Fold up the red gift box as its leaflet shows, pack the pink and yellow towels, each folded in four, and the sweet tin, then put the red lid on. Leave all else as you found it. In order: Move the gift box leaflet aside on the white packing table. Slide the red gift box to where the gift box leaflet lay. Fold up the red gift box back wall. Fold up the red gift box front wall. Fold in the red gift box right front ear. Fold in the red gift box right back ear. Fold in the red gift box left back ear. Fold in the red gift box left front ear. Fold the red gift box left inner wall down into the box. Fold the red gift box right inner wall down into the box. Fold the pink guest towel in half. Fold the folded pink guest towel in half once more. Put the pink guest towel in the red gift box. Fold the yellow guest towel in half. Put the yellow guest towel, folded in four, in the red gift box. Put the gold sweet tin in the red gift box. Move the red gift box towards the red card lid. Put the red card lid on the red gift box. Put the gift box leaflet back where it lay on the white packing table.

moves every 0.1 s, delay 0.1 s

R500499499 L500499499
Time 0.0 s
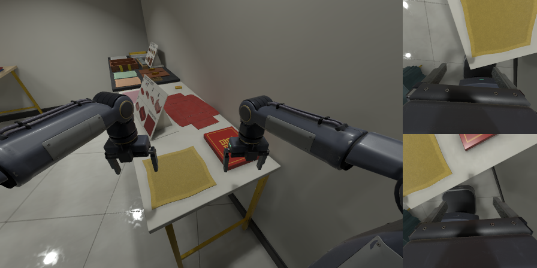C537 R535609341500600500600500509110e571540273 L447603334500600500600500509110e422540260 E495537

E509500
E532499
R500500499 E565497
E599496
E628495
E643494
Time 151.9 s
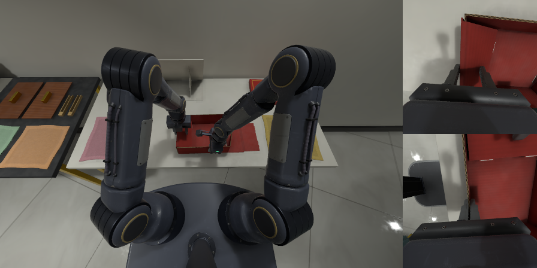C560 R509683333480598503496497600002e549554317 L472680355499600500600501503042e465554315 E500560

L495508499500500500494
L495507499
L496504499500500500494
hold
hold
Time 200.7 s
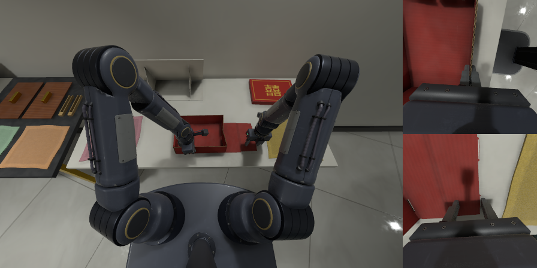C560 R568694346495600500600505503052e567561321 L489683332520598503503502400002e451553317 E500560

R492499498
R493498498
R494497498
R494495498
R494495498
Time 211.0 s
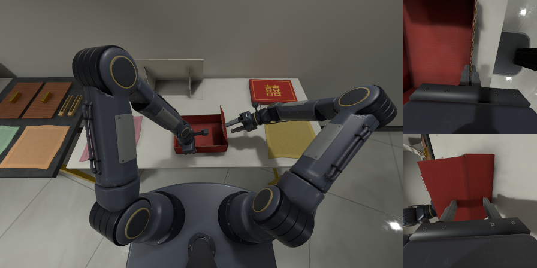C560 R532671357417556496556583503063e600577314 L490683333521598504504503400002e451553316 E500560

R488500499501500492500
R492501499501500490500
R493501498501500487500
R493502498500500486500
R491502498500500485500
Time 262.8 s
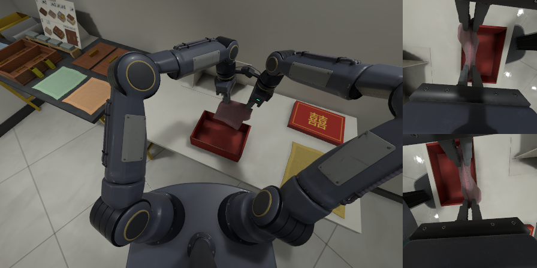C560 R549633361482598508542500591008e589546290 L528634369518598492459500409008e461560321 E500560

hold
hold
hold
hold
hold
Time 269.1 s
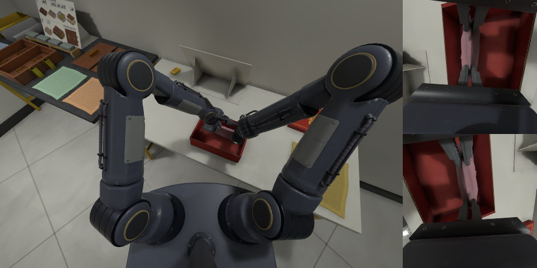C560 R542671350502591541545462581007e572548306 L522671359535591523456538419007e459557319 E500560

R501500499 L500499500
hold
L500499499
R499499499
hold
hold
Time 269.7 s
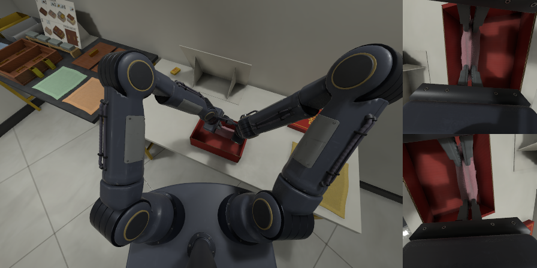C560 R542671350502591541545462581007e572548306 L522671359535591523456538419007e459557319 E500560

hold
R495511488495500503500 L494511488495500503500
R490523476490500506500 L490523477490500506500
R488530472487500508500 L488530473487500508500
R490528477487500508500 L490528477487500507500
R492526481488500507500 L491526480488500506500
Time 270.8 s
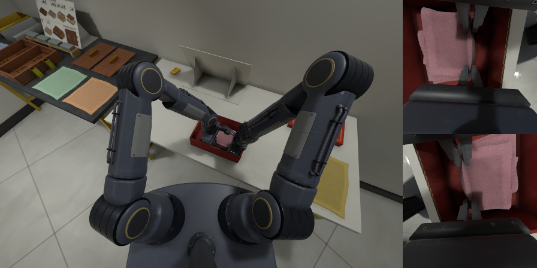C560 R537689336486598514548495588007e570558317 L516689345520598496452506412007e460570328 E500560

hold
hold
R503486506502500498500 L502486507503500499500
R506472514505500497500 L506472514505500498500
R507465517505500497500 L507464517505500498500
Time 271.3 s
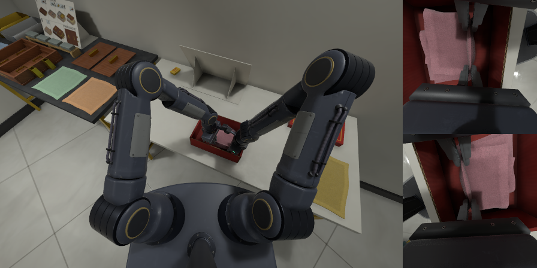C560 R537686338487598516548492587007e568556316 L517686347521598497452508413007e459569327 E500560

R507468514503500498500 L507467516503500498500
R507469514502500499500 L507468516503500498500
R506469514502500499500 L506469514
R505469513501499499500 L505468512
R504469512 L503469511501499500500
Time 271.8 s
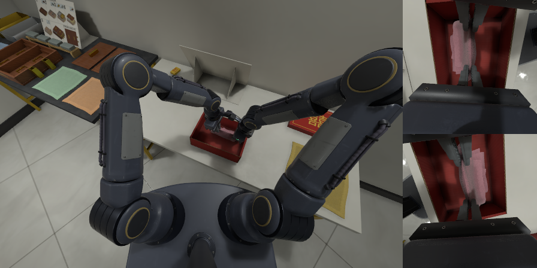C560 R541669346490597521548486587007e578548304 L520670355523597502452513413007e455562323 E500560

R503469511500499500500 L503469511
R502467510500499500500 L502467510500499500500
R497459506498498501500 L497459505498498501500
R490452502497497502500 L489452500497497502500
R477451499496496502500 L476451496496496502500
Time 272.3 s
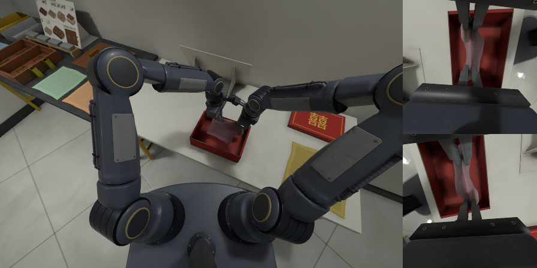C560 R541651351488598519546488588007e584544293 L520651360522598501454512412007e453557319 E500560

R466458498496496502500 L464458495496496502500
R457475498497496501500 L456475496497496501500
R455490498498497501500 L454490496498497501500
R453497498498497501500 L452497496498497501500
R454498498 L453498495498498501500
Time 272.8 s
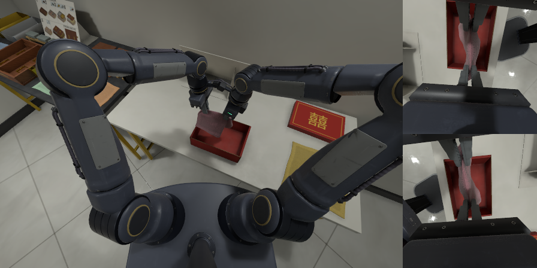C560 R523637351485598513541494591007e580542292 L502637358520598498459506409007e440548310 E500560

R455498497499498500500 L454498495498497501500
R455499497498497501500 L454499495
R457501497498497501500e480510525 L455501496499498501500
R459504497498498501500 L458504496498498501500
R460506497499498501500 L459506496498498501500
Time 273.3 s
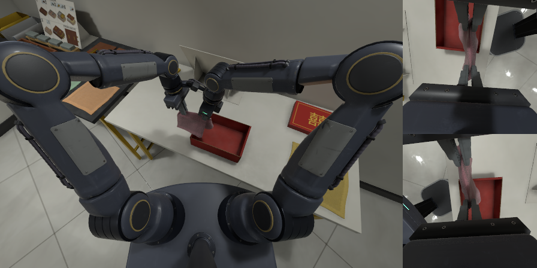C560 R500637350484598509537497593007e570545304 L479637356519598496463503407007e427545302 E500560

R460507497499498501500 L459507496498498501500
R460507497499498501500 L459506496499498501500
R462506498 L461506496499498501500
R475503498499499501500 L475503497499498501500
L491501499
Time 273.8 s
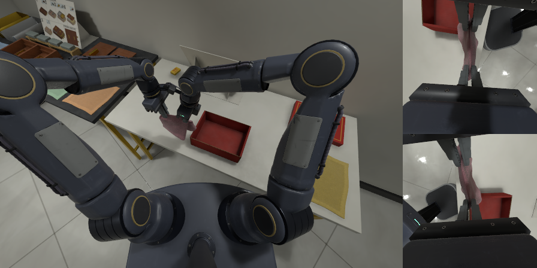C560 R480641349483598507534499594007e556550313 L458641354518598494466501406007e419544296 E500560

R501499499
hold
hold
hold
hold
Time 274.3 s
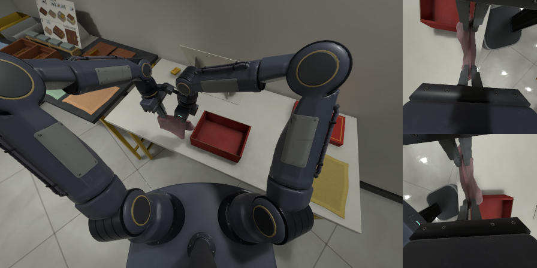C560 R479641349482598506534500594007e555551314 L458641355518598494466500406007e418545296 E500560

hold
hold
hold
hold
R490509500 L489509500
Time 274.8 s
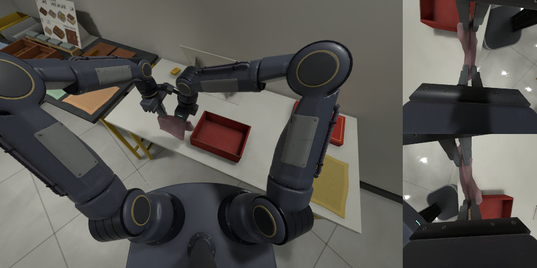C560 R479641349482598507534500594007e555551314 L458641355518598494466500406007e418545296 E500560

R478519501 L477518501
R470525501 L470525501
R472524502 L472525502
R482528503 L481528502
R492532504 L491531505
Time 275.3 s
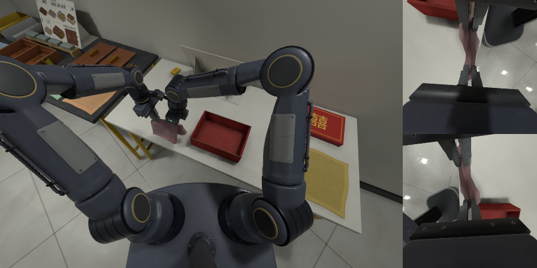C560 R468651350482598506534500594007e545556319 L446651356518598494466500406007e415548298 E500560

R501530509 L501529509
R506524513e499519514 L506524514
R510519519 L510519519
R512517524 L512517524
R513516527 L512515526
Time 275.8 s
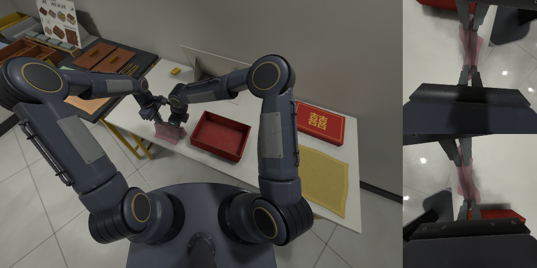C560 R469665357482598506534500594007e541565326 L448665363518598493466500406007e414556309 E500560

R514515528 L513514528
R515514529 L514514529
R515514530 L514515530
R515516531 L514516531
R515518531 L514518532
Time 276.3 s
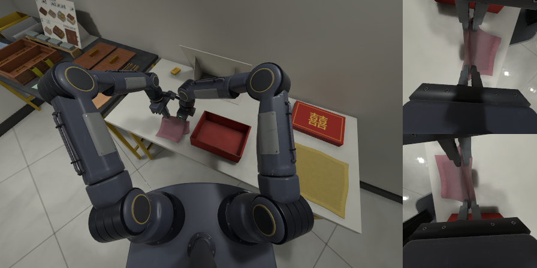C560 R476673372482598506534500594007e544574331 L454673378518598493466500406007e420568321 E500560

R515521531 L515520532
R515522530 L514522530
R513523527 L513523527
R511523525 L511523524
R509519519 L509519519
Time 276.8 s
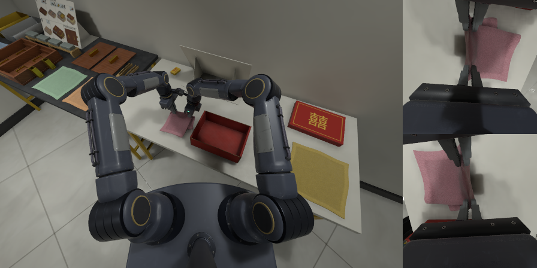C560 R483684387482598506534501594007e545588336 L461684393518598493466500406007e428584332 E500560

R507514514 L507514515
R506508510 L505508510
R504505507 L504505507
hold
hold
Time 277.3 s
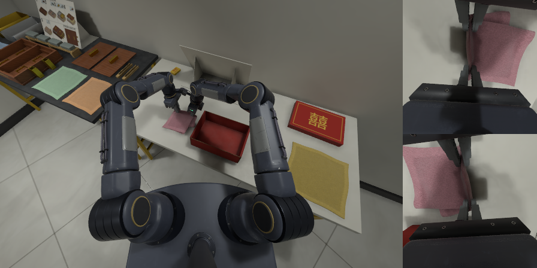C560 R485690394482598506534500594007e544597338 L464690400518598493466500406007e434595337 E500560

R501500499
R501500499
R501500499500500499527 L500500499501500500527
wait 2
L500500499500500500500
hold
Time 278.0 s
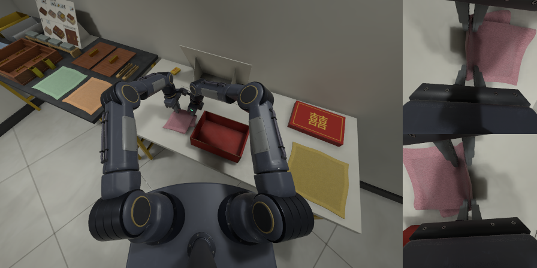C560 R485690394482598506534500594007e543597338 L464690400518598494466500406023e434595337 E500560

hold
hold
hold
R500497499500500500510 L500497499500500500510
R500485498 L500485499500501500500
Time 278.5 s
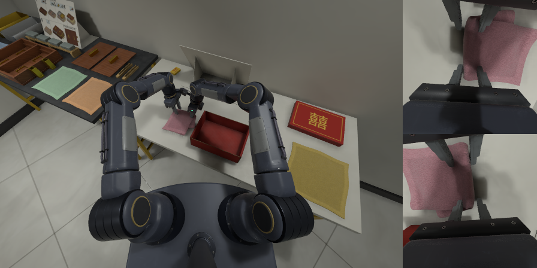C560 R485690394483598506534500594041e543597338 L464690400518598494466500406034e434596336 E500560

R498473495500502501500 L499474496500502500500
R491478482501503501500e504480496 L493478484500503500500
R484492467501504500500 L486492471500504500500
R480503459500503499500 L482502464500504500500
R479504458500503500500 L482505463500504500500
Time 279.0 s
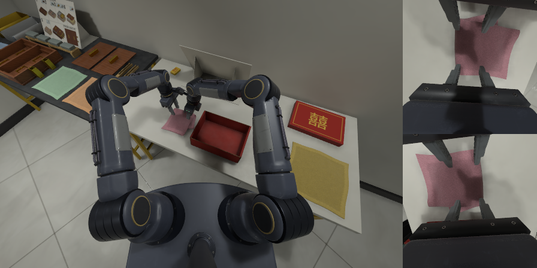C560 R481683385483598508538500592044e544589337 L460683393518598493462500408044e429587333 E500560

R481510460500503500500 L484511465500503500500
R483516462500503500500 L485516468500502500500
R489512476 L492512480
L497504492500501500500
L501499499
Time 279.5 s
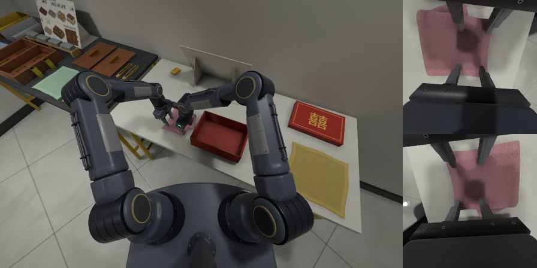C560 R473688369483598509542499591044e537582334 L453689379518598492458501409044e421580328 E500560

hold
hold
hold
R500502491503500499496 L499504493500500500497
R499505485506500497500 L498508488500500500497
R498506486 L498509489
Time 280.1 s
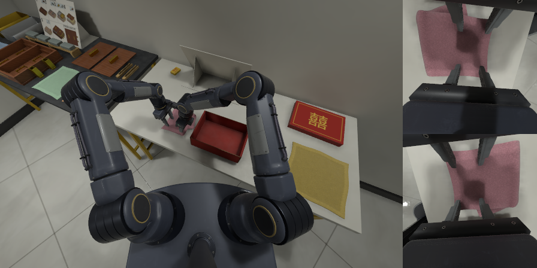C560 R473689368484598510542498591044e536581333 L453689378518598492458500409044e420580328 E500560

R499506494503500499500 L500506495
R501508499501500500496 L501505499
R501508499 L501505499
hold
hold
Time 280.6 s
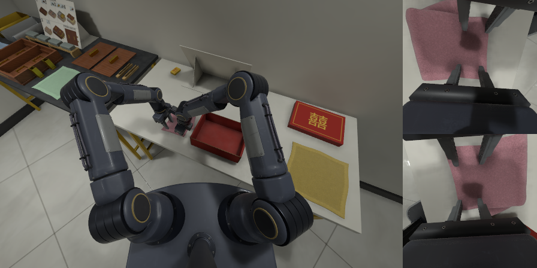C560 R472692365486598515542493591036e531580332 L452692376518598493458501409041e419581328 E500560

hold
R501502499 L500503498501500500500
R501502499499500500496 L501503498503500499496
L501503498503500499500
hold
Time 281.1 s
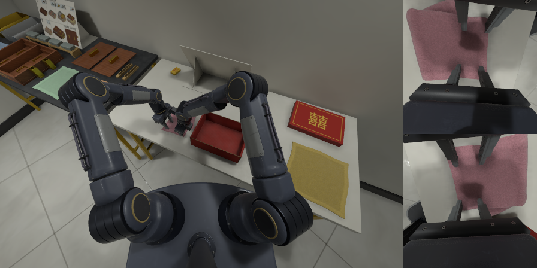C560 R472693366486598514542493591035e531580332 L452693376519598496458504409041e419580328 E500560

R501502498500500500496
L500502498499500500496
R501502498500500500496
L500503498500500500496
R501502499499500500496
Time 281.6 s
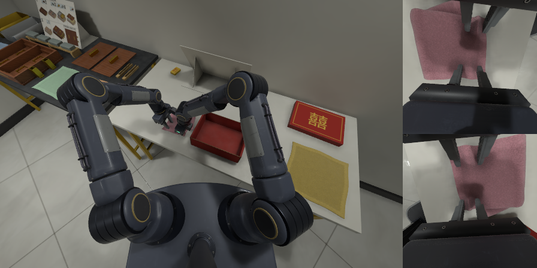C560 R472692365486598515542492591025e531580332 L453693376519598496458505409029e418580327 E500560

L500502498499500500496
R501502499499500500496
L500503498499500500496
R501502498500500500496
L500503498500500501496
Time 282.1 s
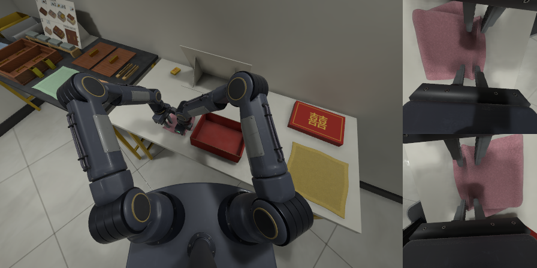C560 R472692366486598514542493591015e531580332 L453693376520598496458505409022e418580327 E500560

R501503498500500500496
L500503498499500500496
R501503498499500500497 L500503498499500500500
L500503498499500500496
R502503499499500500497
